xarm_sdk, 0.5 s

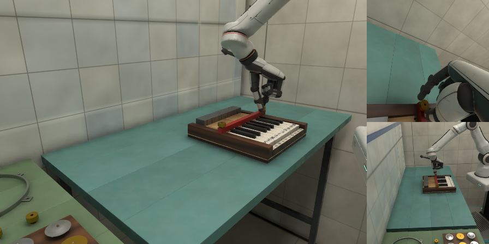R 469 -259 93, -2 -4 -100, -76 -64 4, 0, tips 5 51 176, 39 78 177, 10 63 98, -14 59 89, -30 58 80. Base. Camera 346 758 350, 39 -86 -31, -91 -41 -1
arm.set_servo_cartesian([468.5, -258.8, 92.6, 177.6, -0.9, -49.8])
arm.set_gripper_position(0)
arm.move_thumb(4.8, 50.9, 176.3)
arm.move_index(39.3, 77.8, 177.5)
arm.move_middle(9.5, 63.4, 98.2)
arm.move_ring(-13.8, 59.2, 88.7)
arm.move_little(-30.2, 57.6, 80.2)
base.move(0.0, 0.0, 0.0)

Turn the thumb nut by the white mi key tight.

arm.set_servo_cartesian([468.5, -258.9, 92.7, 177.6, -0.9, -49.7])
arm.move_thumb(21.4, 60.7, 174.3)
arm.move_index(30.4, 67.7, 173.5)
arm.move_middle(9.5, 63.3, 97.6)
arm.move_ring(-13.8, 59.2, 88.8)
arm.move_little(-29.8, 57.6, 80.3)
base.move(-0.1, 0.1, 0.0)
